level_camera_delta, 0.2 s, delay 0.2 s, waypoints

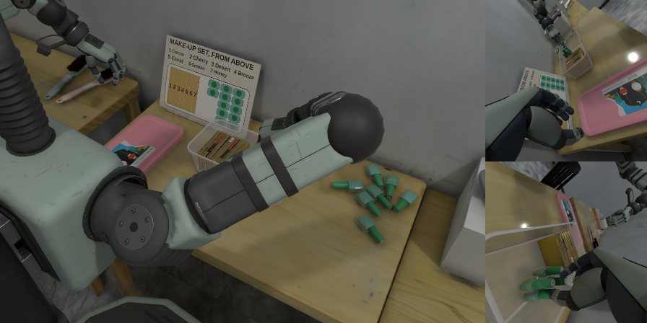R 65 699 730, 3 96 28, -95 -5 30, 12, tips 12 22 104, 13 56 105, 5 37 58, -8 35 52. L -344 620 907, 1 100 0, -99 1 12, 23, tips 12 -22 104, 18 -57 105, 4 -57 106, -11 -57 102. Base. Camera 795, -1 71 70, 100 1 0

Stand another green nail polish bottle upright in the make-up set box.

R541481465499531512501t499499500i500500500m500500504r500499502 L500500499500500501501t500501500i500500500m501499500r500501500 B500500500
